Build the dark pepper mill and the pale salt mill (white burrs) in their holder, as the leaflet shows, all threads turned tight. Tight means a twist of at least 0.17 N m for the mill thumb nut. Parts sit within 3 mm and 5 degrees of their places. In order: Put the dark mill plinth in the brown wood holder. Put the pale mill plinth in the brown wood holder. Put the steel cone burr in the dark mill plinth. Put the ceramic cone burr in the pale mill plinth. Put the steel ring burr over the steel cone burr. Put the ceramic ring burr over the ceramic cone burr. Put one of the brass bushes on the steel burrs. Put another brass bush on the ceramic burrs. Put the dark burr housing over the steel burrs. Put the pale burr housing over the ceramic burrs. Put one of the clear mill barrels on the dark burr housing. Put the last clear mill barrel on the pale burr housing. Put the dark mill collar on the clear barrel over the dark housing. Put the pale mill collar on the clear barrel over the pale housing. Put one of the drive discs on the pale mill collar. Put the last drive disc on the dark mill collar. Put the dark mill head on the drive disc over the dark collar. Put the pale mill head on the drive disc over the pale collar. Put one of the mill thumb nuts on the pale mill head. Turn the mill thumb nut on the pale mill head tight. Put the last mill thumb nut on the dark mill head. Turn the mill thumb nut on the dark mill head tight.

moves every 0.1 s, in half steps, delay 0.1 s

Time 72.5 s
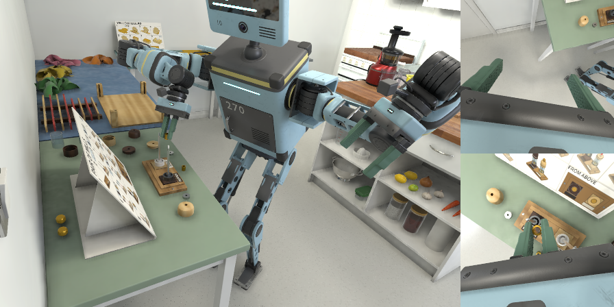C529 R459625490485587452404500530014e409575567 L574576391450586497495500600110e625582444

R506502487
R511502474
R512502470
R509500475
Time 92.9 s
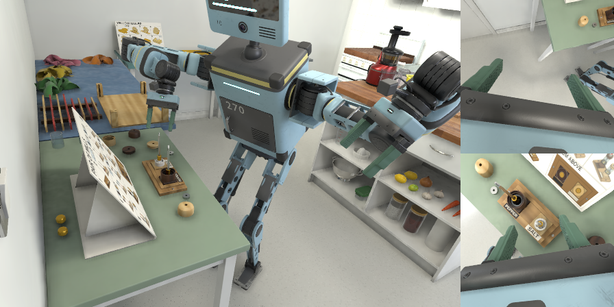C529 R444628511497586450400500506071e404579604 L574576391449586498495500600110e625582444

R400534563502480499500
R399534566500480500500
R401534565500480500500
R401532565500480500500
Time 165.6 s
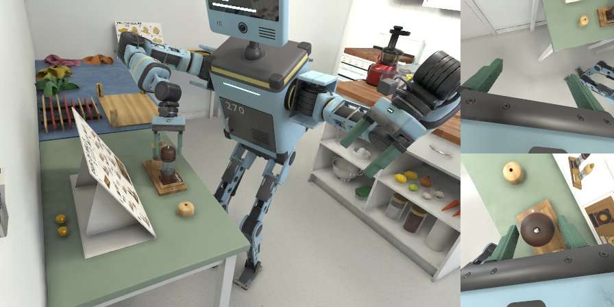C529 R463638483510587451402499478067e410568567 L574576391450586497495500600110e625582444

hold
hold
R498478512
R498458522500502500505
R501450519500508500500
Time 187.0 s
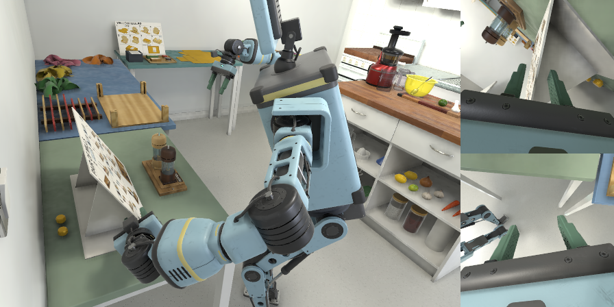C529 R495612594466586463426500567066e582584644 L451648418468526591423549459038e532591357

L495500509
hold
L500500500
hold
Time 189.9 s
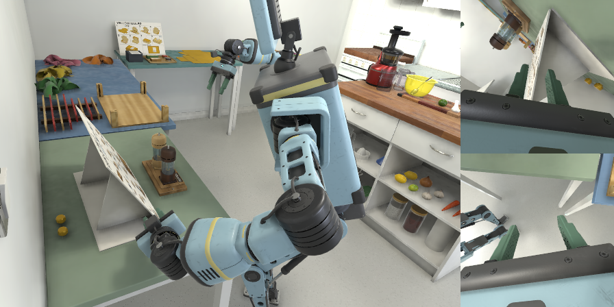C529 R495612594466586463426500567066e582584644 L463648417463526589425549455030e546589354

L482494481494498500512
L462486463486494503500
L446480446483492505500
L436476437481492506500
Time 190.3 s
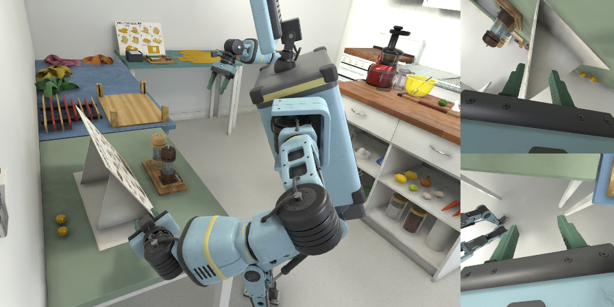C529 R495612594466586463426500567066e582584644 L456646410459532585426543448042e545588354

L432480443480490504500
L434486457480490504500
L434494470480490504500
L434500481477490503500
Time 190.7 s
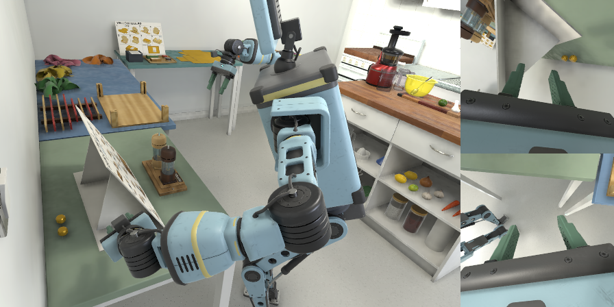C529 R495612594466586463426500567066e582584644 L442643400453543577429533438042e539588355

L433506494477492503500
L429512506479492502500
L431520516479490502500
L433524527478490500500
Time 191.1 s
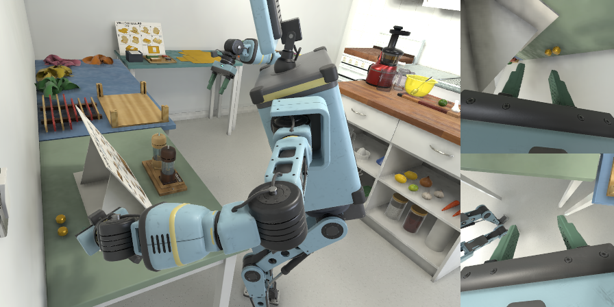C529 R495612594466587463426500567066e582584644 L427645401448554566433521429042e529590357

L427530540478490500500
L419538550478490500500e421508534
L414542555478490500500e412502544
L418538554478492500500e410498551
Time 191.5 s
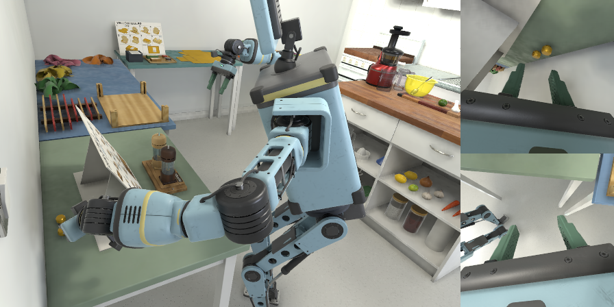C529 R495612594466587463426500567066e582583644 L410653411443563553438509422042e513592364

L435534543480492499500
L455522527484492498500
L477510513491496499500
hold
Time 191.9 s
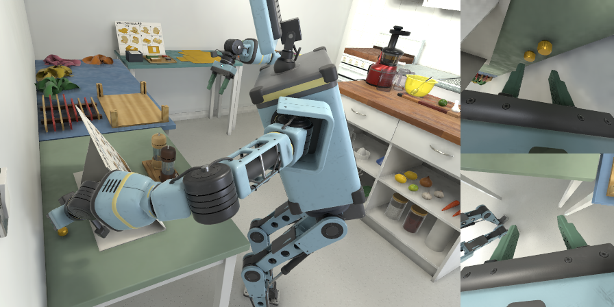C529 R495612594466587463426500567066e582584644 L400658418442569543441501419042e501591372

L499502498
hold
L500504500
L497522499498500501500
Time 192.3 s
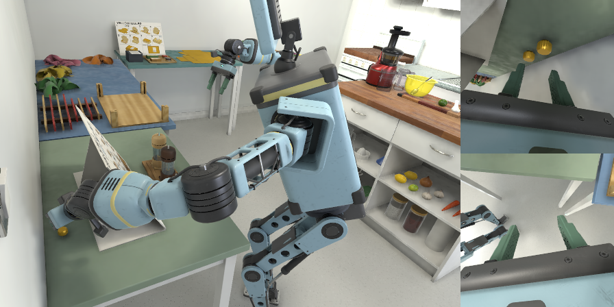C529 R495612594466586463426500567066e582584644 L400658418442569543441501419042e501592372

L493540498
L493548498
L495542498
L497528499
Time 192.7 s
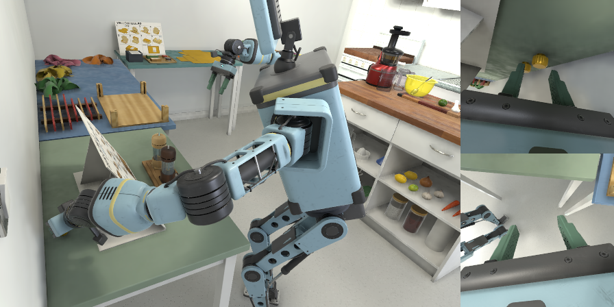C529 R495612594466587463426500567066e582584644 L399667418442569542441500419042e498596375

L499514498
hold
hold
L500500500499500498460
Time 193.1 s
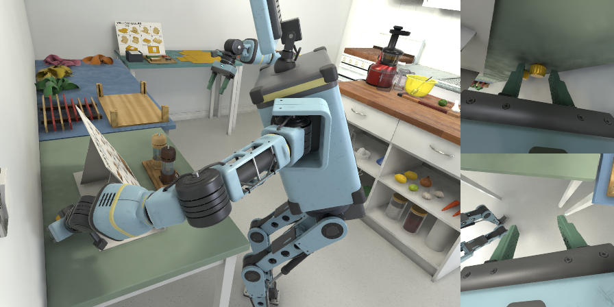C529 R495612594466586463426500567066e582584644 L398669418442569542441500419042e498597375

L500500500499500498460
L500500500500500500468
hold
hold
hold
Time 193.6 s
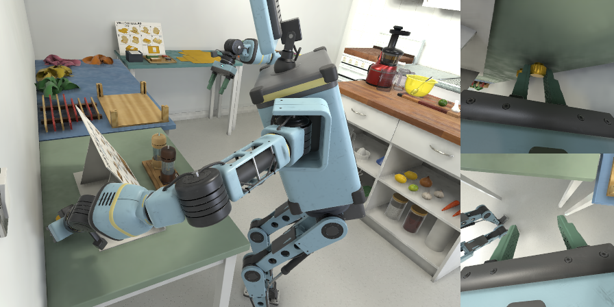C529 R495612594466586463426500567066e582584644 L398669418442569542441500419023e498597375

L522492485
L548482468
L569472451
L582466446
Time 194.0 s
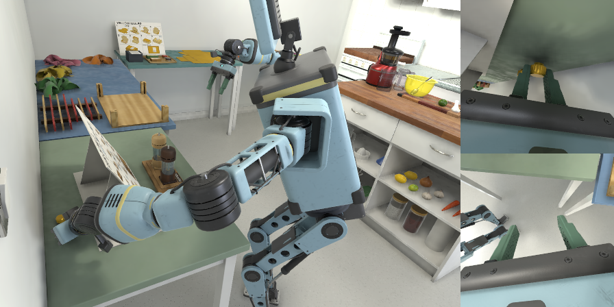C529 R495612594466586463426500567066e582584644 L407666411442570542441500419023e507594368

L589462448500502500500
L588458456502504499500
L586454468502506499500
L582452478500506500500
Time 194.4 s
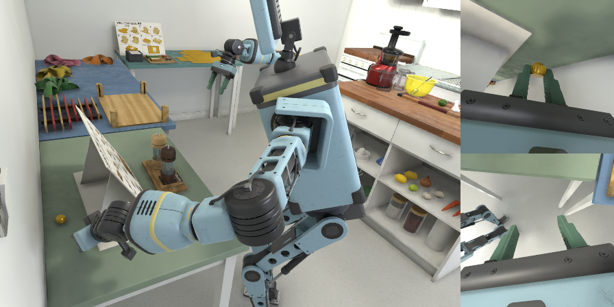C529 R495612594466586463426500567066e582584644 L426657401443569543440500420023e527590358

L579452488500506500500
L580448496
L586442505502506499500e594500487
L591436511e597504494
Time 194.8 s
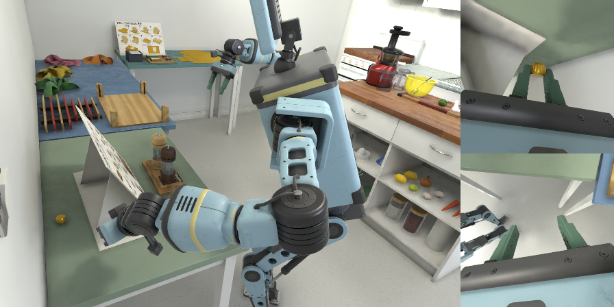C529 R495612594466586463426500567066e582584645 L444646400444569545437500422023e547589354

L583438519500506500500e584504499
L569446522500506500500
L554456528501506497500
L544462534501506497500
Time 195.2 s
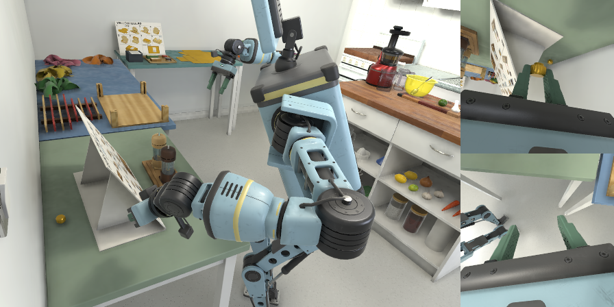C529 R495612594466587463426500567066e582583644 L459634404446570547435500424023e563589354

L534466542500506500500
L526472550500506500500
L515476561
L506478569502504499500e471502497
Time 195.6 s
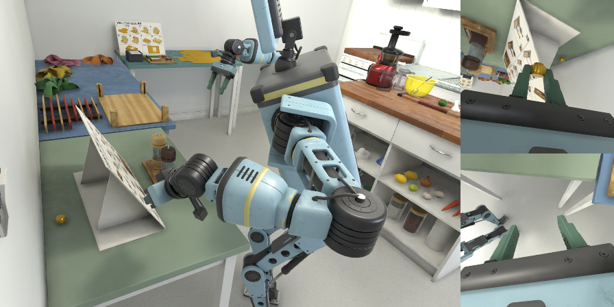C529 R495612594466587463426500567066e582583644 L465628415448570549432500427023e564588355

L495484579502506499500e450504494
L488488589500506500500e428498496
L480492607500506500500e397494502
L477494621500506500500
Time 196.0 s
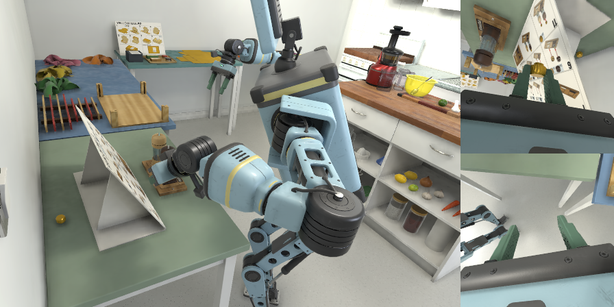C529 R495612593466587463426500567066e582584644 L463625434450570551429500430023e548587354

L475492626
L477494625501504502500
L479496627500504500500
L482498628502504499500e360494570
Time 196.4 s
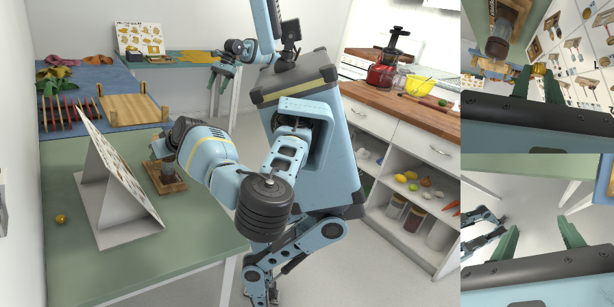C529 R495612593466587463426500567066e582584644 L458624461451570552427500432023e518588362

L482500630502504499500
L486500628500504500500
L489502625500506500500
L493504617e411500600
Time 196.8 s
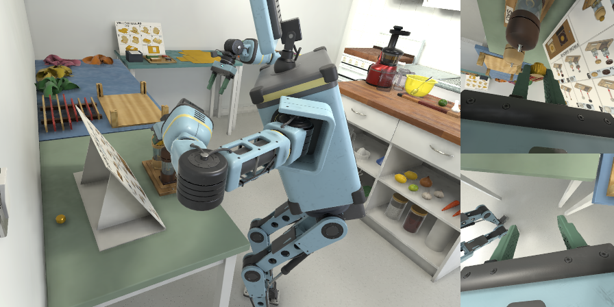C529 R495612594466587463426500567066e582584644 L455624488453570554424500435023e491587381

L494504593501504502500
L496500566
L498500533
hold
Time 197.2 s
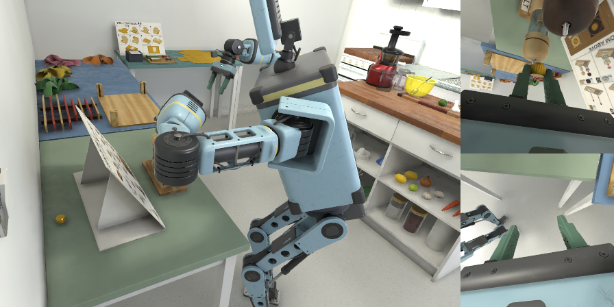C529 R495612594466587463426500567066e582584644 L454625503454569555423500436023e481588395

hold
hold
L493500514499502498500
L483502528
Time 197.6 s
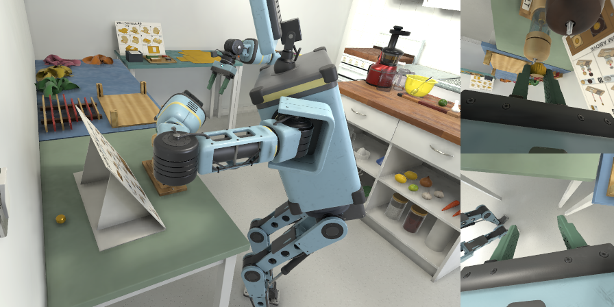C529 R495612593466586463426500567066e582584644 L454625504454570555423500436023e480588396

L481500533
L483502528
L490504517
L495506509
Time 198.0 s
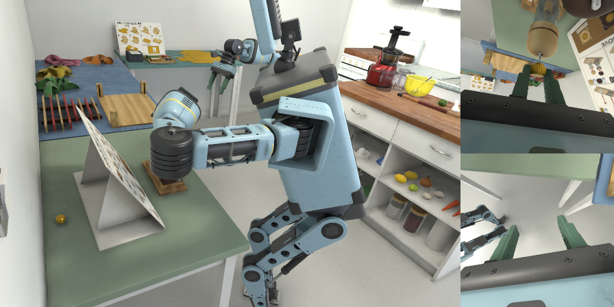C529 R495612594466587463426500567066e582584644 L450625510455570555423500437023e477588402

L499508503
L500510500
L500512500
L500510500
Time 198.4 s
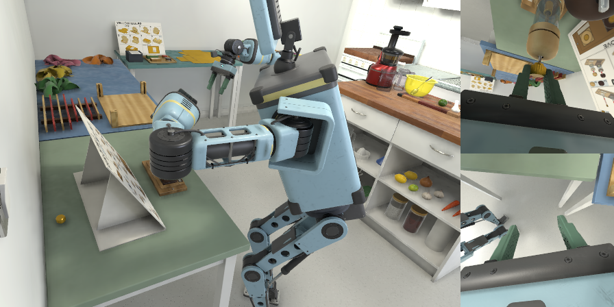C529 R495612594466586463426500567066e582584644 L450627511455570555423500437023e477590402

L500508500e501498497
L500508500
hold
hold
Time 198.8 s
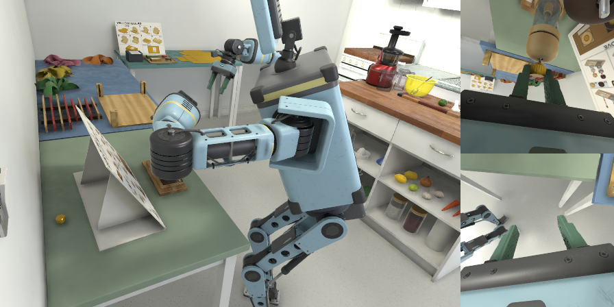C529 R495612594466587463426500567066e582583644 L450628511454569556423500437023e477589402

hold
L500498500
L500490500
L500484500
L500486500
